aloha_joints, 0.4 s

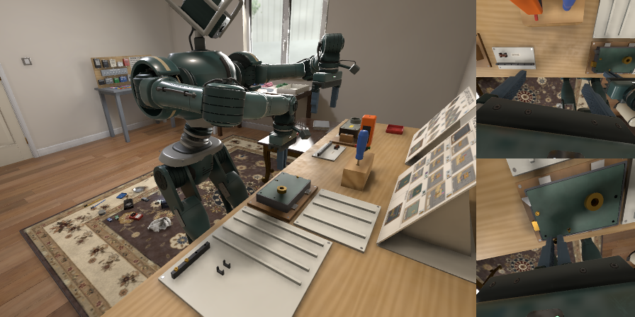R joints 90 10 -101 106 -92 79 -85, 348 28 79, -1 -1 -100, 0 -100 1, 8. L joints 88 55 -68 113 -82 110 -132, 401 237 246, -1 0 -100, -22 -98 0, 110. Torso joints 382. Base. Camera 699 -649 454, -57 71 -42, 79 61 -3
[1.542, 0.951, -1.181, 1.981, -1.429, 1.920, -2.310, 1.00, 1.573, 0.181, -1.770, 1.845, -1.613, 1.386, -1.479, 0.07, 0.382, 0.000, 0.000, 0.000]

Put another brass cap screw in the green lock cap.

[1.541, 0.952, -1.180, 1.981, -1.428, 1.920, -2.310, 1.00, 1.548, 0.108, -1.776, 1.775, -1.630, 1.374, -1.473, 0.00, 0.382, 0.000, 0.000, 0.000]
